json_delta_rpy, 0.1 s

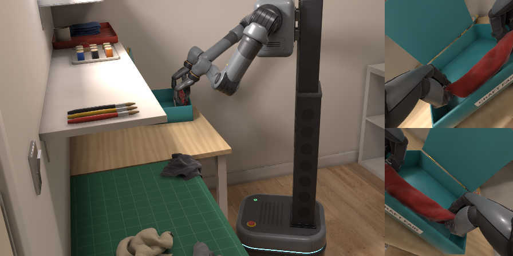R 569 -219 866, 0 -1 -100, 93 36 -1, 0, tips 16 45 121, 25 59 125, 6 56 124, -13 53 121. L 506 -32 865, 0 -1 -100, -97 -26 0, 0, tips 17 -45 121, 24 -58 125, 6 -57 124, -13 -51 121. Base. Camera -39 2013 1581, 22 -90 -38, -97 -22 -6

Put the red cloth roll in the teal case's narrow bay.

{"right": {"position": {"x": 0.2, "y": 1.1, "z": -4.0}}, "left": {"position": {"x": 0.3, "y": 0.2, "z": -5.1}}}
